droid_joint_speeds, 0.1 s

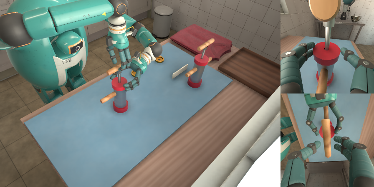R joints 124 42 -86 81 118 -93 77, 466 -32 1141, 0 -2 -100, 97 -22 0, 32, tips 0 -25 145, 12 24 147, -12 25 147. L joints 54 38 -33 91 -58 60 -152, 465 -26 1038, -12 -97 -20, -99 12 1, 66, tips 0 42 145, 12 -38 146, -12 -43 147. Torso joints 477. Base. Camera 893 -536 1683, -36 57 -73, 82 57 4

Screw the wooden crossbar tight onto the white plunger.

[-0.02, -0.03, 0.09, -0.10, -0.01, -0.11, -0.34, 0.73, 0.000, 0.000, 0.000, 0.000, 0.000, 0.000, 0.000, 0.000, 0.000, -0.03, -0.02, -0.01, -0.04, 0.01, 0.01, -0.03, 0.53, 0.000, -0.016, 0.000, 0.000, 0.000, 0.000, 0.000, 0.000, 0.000, 0.008, 0.000, 0.000, 0.00]
